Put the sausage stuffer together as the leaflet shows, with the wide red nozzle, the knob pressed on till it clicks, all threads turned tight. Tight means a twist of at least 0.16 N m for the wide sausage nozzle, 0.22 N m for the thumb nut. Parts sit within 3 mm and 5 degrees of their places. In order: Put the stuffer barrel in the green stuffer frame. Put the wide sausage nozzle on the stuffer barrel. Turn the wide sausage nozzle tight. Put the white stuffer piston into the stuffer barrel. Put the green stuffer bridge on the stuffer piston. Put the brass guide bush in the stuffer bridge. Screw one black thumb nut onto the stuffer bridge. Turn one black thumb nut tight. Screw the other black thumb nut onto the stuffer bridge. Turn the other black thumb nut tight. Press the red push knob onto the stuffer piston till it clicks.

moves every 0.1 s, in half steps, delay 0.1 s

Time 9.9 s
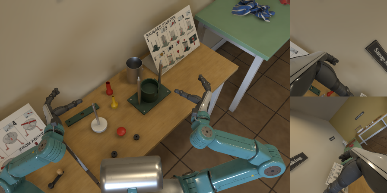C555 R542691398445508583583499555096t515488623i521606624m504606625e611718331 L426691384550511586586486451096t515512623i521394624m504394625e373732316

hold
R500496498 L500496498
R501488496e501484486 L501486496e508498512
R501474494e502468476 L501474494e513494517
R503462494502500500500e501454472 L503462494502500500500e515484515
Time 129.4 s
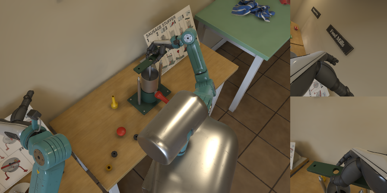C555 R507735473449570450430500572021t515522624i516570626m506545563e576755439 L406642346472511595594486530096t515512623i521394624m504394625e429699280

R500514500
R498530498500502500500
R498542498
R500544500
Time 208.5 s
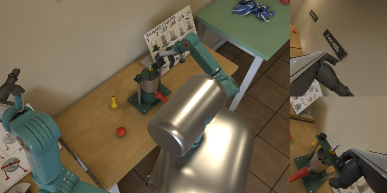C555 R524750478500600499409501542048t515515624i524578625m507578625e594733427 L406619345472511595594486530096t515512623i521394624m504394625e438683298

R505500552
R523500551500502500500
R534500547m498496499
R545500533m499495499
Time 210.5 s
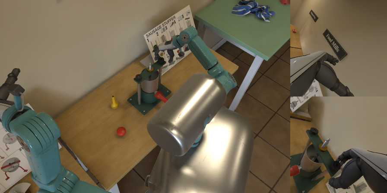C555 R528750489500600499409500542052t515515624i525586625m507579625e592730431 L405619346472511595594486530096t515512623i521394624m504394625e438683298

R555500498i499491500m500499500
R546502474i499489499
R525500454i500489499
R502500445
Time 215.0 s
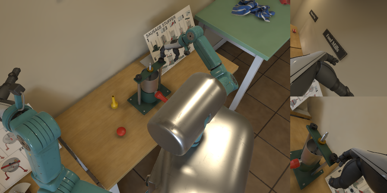C555 R535751488500600499409500542048t515515624i523578626m506578626e595733426 L406619346472511595595486530096t515512623i521394624m504394625e438683298

R489500449i501499500
R476500453i500503500
R469502458i500504500
R458504476m501503500
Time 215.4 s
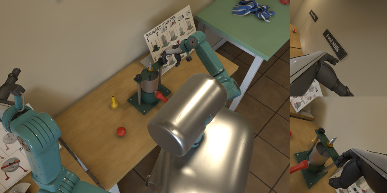C555 R533750478500600500410500543046t515515624i524576625m506575625e596736422 L406619346472511595594486530096t515512623i521394624m504394625e438683298

R449504499m501504500
R458502527m500502500
R473502544
R494500552m499503501
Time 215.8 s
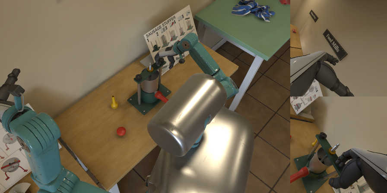C555 R524751478500600499409501542048t515515624i524578625m508577625e592734427 L406619345472511595594486530096t515512623i521394624m504394625e438683298

R508500552
R499502536
R481500515m499497500
R479500502m500498500
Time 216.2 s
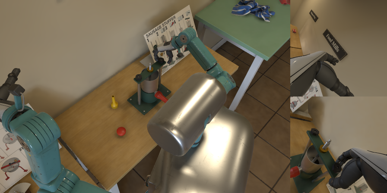C555 R523751486500600499409501542049t515515624i524579625m506580626e590731432 L406619346472511595594486530096t515512623i521394624m504394625e438683298

hold
hold
hold
hold
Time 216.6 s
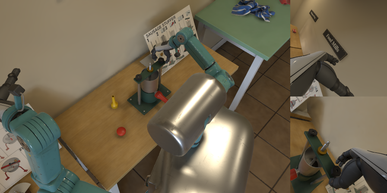C555 R521751486500600499409501542048t515515624i524578625m506579626e589731432 L406619346472511595594486530096t515512623i521394624m504394625e438683298

hold
R500500500500470500500t500501500m500499499
R500502500500440500500t501506500i500497500m500497499
R500502502500418500500t500502500i500498500m500498500
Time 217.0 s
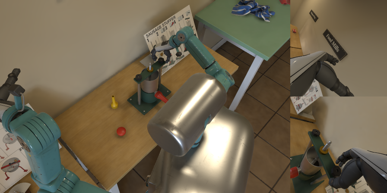C555 R521751486500600499403501523046t515517624i524578625m506577625e589729435 L406619345472511595594486530096t515512623i521394624m504394625e438683298

R498502500500410500500t500503500i500498500
R500500500500414502500t500509499i500495499m500495499
R500500500500428502500t500502500i500499500m500499500
R500500502500456500500t500498500
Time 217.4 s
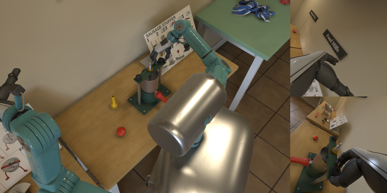C555 R521752486500600499407500464036t515523624i524574625m506574625e583719444 L406619346472511595594486530096t515512623i521394624m504394625e438683298

Rt500495501
hold
R500500498500500500500
hold
Rt500507500i500494500m500495500
R502500500t500512500i500489500m500489500
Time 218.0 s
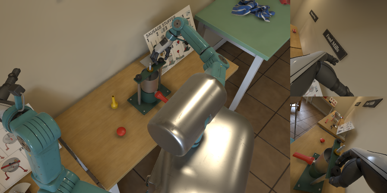C555 R521752486500600499410500457042t515518625i524575625m506575625e582718445 L406619346472511595594486530096t515512623i521394624m504394625e438683298

Rt500506499i500498500m500498500
Rt501516496i499494499m500494498
Rt503528490i499490496m499490495
Rt504535485i498484495m499485494
